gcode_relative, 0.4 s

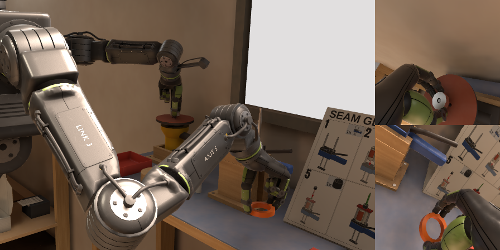R 456 -385 83, 0 -1 -100, 99 -11 0, 50, tips 15 12 124, 24 76 125, 6 78 126, -10 43 56, -22 42 51. L 598 152 169, 1 0 -100, -60 -80 0, 23, tips 14 -27 124, 24 -65 125, 5 -64 124, -10 -41 57, -22 -41 52. Base. Camera -193 -981 465, 58 78 -24, 81 -59 4

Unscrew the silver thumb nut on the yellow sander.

T1 G91 G1 X0.1 Y-0.4 Z-0.2 A0.0 B0.0 C0.0 S35.1
T2 G91 G1 X0.5 Y-0.6 Z-0.1 A-0.2 B-0.1 C31.9 S9.2
T2 M100 (thumb) -4.0 11.6 3.1
T2 M100 (index) 1.1 -5.2 1.2
T2 M100 (middle) -1.1 -3.1 1.8
T2 M100 (little) -0.8 -0.5 0.0
